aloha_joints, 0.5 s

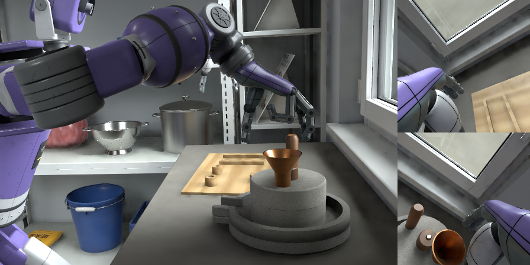R joints 126 66 -79 111 -114 81 -125, 561 -286 211, 3 1 -100, 98 -18 3, 92, tips 14 -7 124, 23 100 125, 6 100 125, -10 40 66. L joints 110 69 -52 114 73 -89 39, 518 302 243, -1 0 -100, -100 0 1, 92, tips 15 7 124, 21 -101 125, 4 -100 125, -12 -101 121. Torso joints 352. Base. Camera 387 -1031 373, 4 98 -20, 100 -6 -5
[1.928, 1.209, -0.909, 1.983, 1.270, -1.550, 0.678, 0.96, 0.015, 0.007, 0.124, 0.021, -0.101, 0.125, 0.004, -0.100, 0.125, -0.012, -0.101, 0.121, 2.201, 1.144, -1.374, 1.930, -1.996, 1.406, -2.175, 0.96, 0.014, -0.007, 0.124, 0.023, 0.100, 0.125, 0.006, 0.100, 0.125, -0.010, 0.040, 0.066, 0.352, 0.000, 0.000, 0.000]

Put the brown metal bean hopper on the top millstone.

[1.928, 1.209, -0.909, 1.983, 1.270, -1.550, 0.678, 0.96, 0.015, 0.007, 0.124, 0.021, -0.101, 0.125, 0.004, -0.101, 0.125, -0.012, -0.100, 0.122, 2.278, 1.409, -1.258, 2.121, -1.820, 1.511, -2.278, 0.96, 0.015, -0.007, 0.124, 0.023, 0.100, 0.125, 0.006, 0.100, 0.124, -0.010, 0.040, 0.066, 0.352, 0.000, 0.000, 0.000]
